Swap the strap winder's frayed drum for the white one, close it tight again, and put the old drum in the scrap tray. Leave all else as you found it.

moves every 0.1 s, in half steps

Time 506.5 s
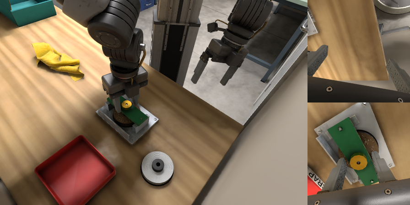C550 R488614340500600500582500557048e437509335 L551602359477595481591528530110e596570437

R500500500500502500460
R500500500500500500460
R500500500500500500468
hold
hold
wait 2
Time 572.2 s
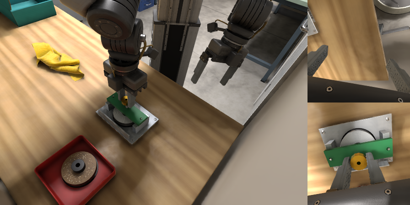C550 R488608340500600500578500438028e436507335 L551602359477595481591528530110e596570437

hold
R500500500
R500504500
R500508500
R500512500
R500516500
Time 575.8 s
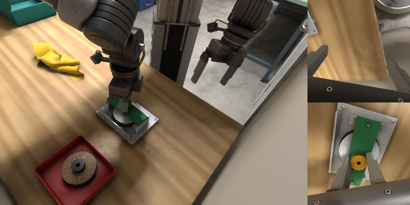C550 R488613340500600500533500594028e431522344 L551602359477595481591528530110e596569437

R500504500500618500500e500506504
R500504500500616500500e500500500
R500504500500598500500
R500504500500568500510
R500504500500518500509e500500500
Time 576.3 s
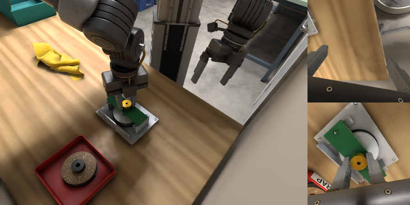C550 R488613340500600500593500537028e431523345 L551602359477595481591528530110e596569437

R500504500500470500500
R502502498500426500500
R500500500500400500500
R500498500500386500500e504478484
R500498500500382500500
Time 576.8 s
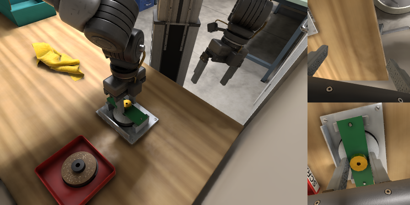C550 R488614340500600500555500583037e432520343 L551602359477595481591528530110e596569437

R500500500500382500500
R500500500500384500500
R500500500500382500500e508478485
R500498500500384500500
R500500502500382500500
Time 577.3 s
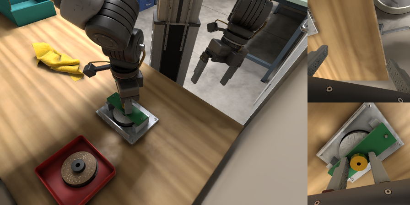C550 R488613340500600500458500591037e434514339 L551602359477595481591528530110e596570437

R500500502500382500500
R500500500500384500500e514476483
R500498498500384500500
R500498500500384500500
R502500500500384500500
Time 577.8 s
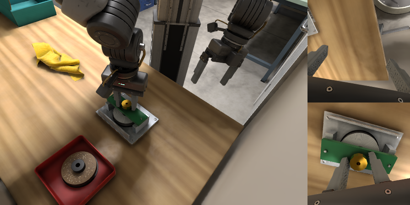C550 R488613340500600500401500512037e437509335 L551602359477595481591528530110e596569437

R500500500500384500500e518476484
R500500500500384500500
R500498500500384500500e511486491
R500498500500382500500e504494496
R500500500500382500500e498502502
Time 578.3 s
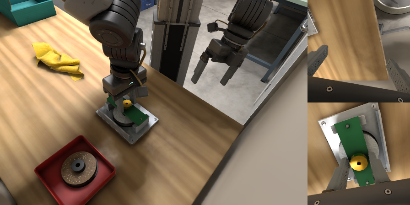C550 R488613340500600500438500422037e440505333 L551602359477595481591528530110e596569437

R500500500500384500500e498502502
R500500502500384500500
R500500500500384500500e500500500
R500500500500384500500
R500500500500388500500e496506504
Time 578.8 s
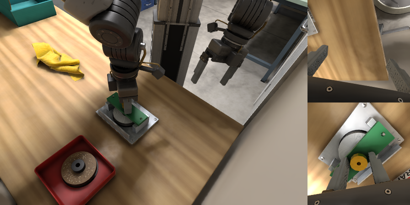C550 R488613340500600500533500406037e440505333 L551602359477595481591528530110e596569437

R500498500500406500500
R498500502500430500500
R500500500500462500500
hold
R500500500500498500500
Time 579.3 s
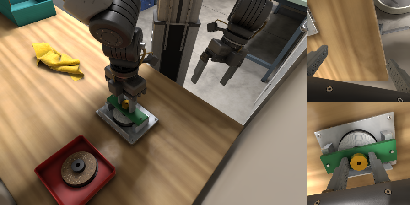C550 R488613340500600500576500434037e441504332 L551602359477595481591528530110e596569437

R500500500500500500485
hold
hold
hold
hold
hold
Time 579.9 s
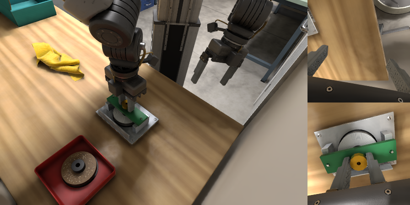C550 R488613340500600500576500435028e441504332 L551602359477595481591528530110e596569437

hold
R500500500500500500490
hold
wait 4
R500500500500522500500
R500500500500548500500
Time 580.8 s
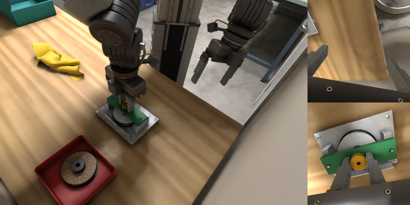C550 R488613340500600500569500428028e440504332 L551602359477595481591528530110e596569437

R500500500500580500500
R500500500500600500500
R500500500500612500500
R500500500500616500500
R500500500500616500500
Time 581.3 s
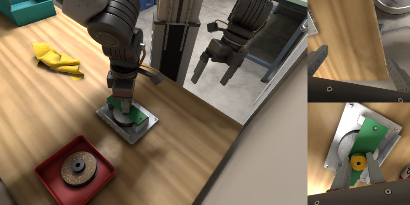C550 R488613340500600500487500401028e437510336 L551602359477595481591528530110e596569437

R500500500500616500500
R500500500500616500500
R500500500500616500500
R500500500500616500500e493516511
R500500500500614500500
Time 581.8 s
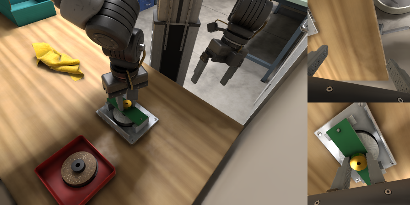C550 R488613340500600500409500458028e434515339 L551602359477595481591528530110e596569437

R500500500500616500500
R500500500500616500500
R500500500500616500500
R500500500500614500500
R500500500500616500500e495516512
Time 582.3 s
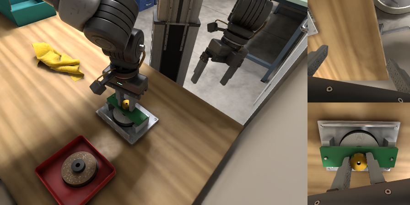C550 R488613340500600500416500554028e432520343 L551602359477595481591528530110e596569437

R500500500500618500500
R500500500500616500500e498504504
R500500500500616500500e500498500
R500500500500616500500
R500500500500616500500e498502502
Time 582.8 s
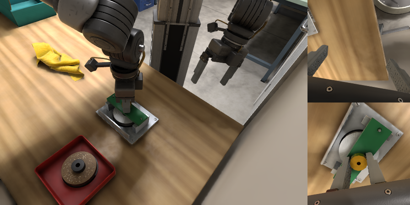C550 R488613340500600500501500600028e431522345 L551602359477595481591528530110e596569437

R500500500500616500500e500498498
R500500500500614500500
R500500500500616500500e500498498
R500500500500612500500
R500500500500594500500e500500500
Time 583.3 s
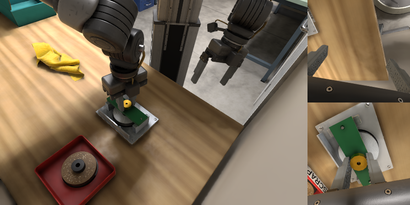C550 R488613340500600500583500555028e431522344 L551602359477595481591528530110e596570437

R500500500500566500510
R500500500500516500509
R500500500500468500500
R500500500500424500500
R500500500500398500500
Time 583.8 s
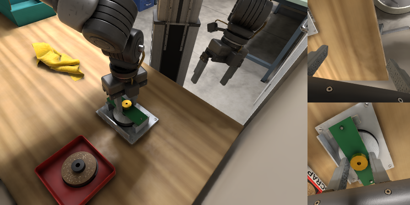C550 R488614340500600500574500567037e431522344 L551602359477595481591528530110e596569437

R500500502500384500500e506480485
R502498500500384500500
R500498500500382500500
R500498500500384500500
R500500500500382500500e508478485
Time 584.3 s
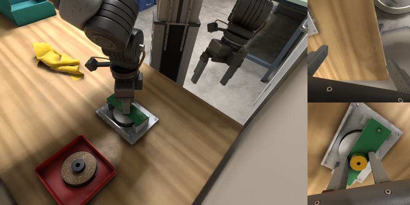C550 R488613340500600500482500598037e433517341 L551602359477595481591528530110e596570437

R500500500500382500500
R500500500500384500500
R500498500500382500500e510478485
R500498500500382500500
R500500500500382500500
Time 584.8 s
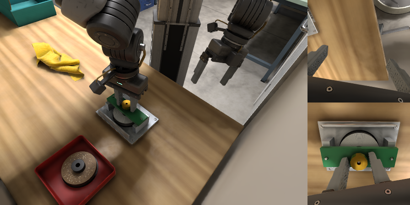C550 R488613340500600500407500536037e435512337 L551602359477595481591528530110e596569437

R500500502500384500500e514478485
R500500500500384500500
R500498500500382500500
R500500500500384500500e516478486
R500498500500384500500
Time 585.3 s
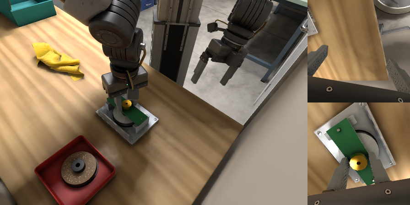C550 R488613340500600500420500440037e439506333 L551602359477595481591528530110e596569437

R500500500500384500500e507492495
R500500500500382500500
R500500502500384500500e496504504
R500498500500382500500
R500500502502384500500e494506503
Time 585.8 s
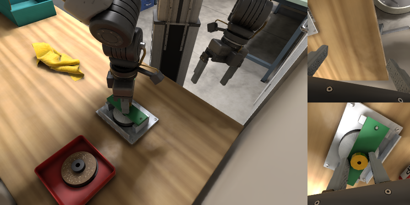C550 R488613340500600500509500400037e440505333 L551602359477595481591528530110e596569437

R500500498500382500500
R500500500500386500500
R500498498500406500500
R500500502500430500500
R500500500500462500500
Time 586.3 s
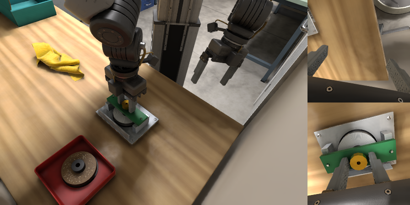C550 R488613340500600500578500438037e442503331 L551602359477595481591528530110e596570437

R500500502500484500500
hold
R500500500500500500485
hold
hold
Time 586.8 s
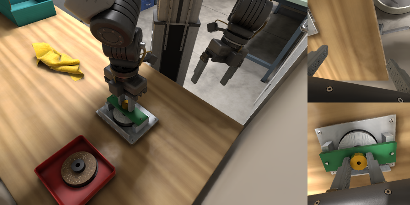C550 R488613340500600500580500440028e442502331 L551602359477595481591528530110e596570437

hold
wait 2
R500500500500524500490
R500500500500550500500
R500500500500580500500
R500500500500600500500
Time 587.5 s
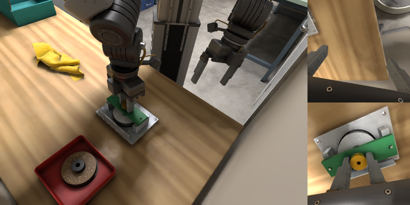C550 R488613340500600500558500419028e441504332 L551602359477595481591528530110e596570437

R500500500500614500500
R500500500500618500500
R500500500500618500500
R500500500500616500500
R500500500500616500500e489516513
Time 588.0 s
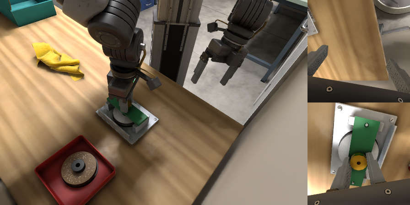C550 R488613340500600500463500407028e436510336 L551602359477595481591528530110e596570437

R500500500500616500500
R500500500500616500500
R500500500500618500500
R500500500500618500500
R500500500500616500500e491518513
